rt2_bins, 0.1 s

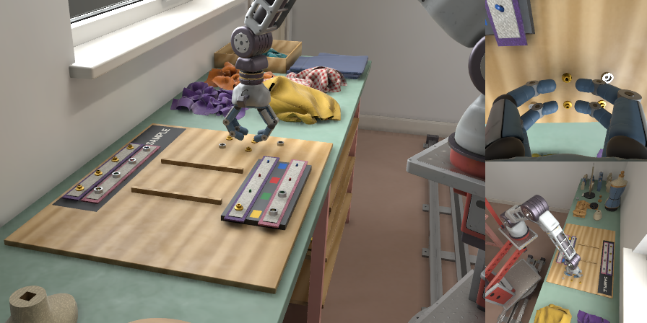R 341 -582 39, 0 0 -100, 48 -88 0, 26, tips 19 -21 131, 18 21 131, -18 20 131, -18 -20 131. Base. Camera 1322 362 581, -65 -64 -41, -71 71 0

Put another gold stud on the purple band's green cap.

0 128 128 126 128 128 128 202 128 128 128 128 128 128 128 128 128 128 128 128 128 128 128
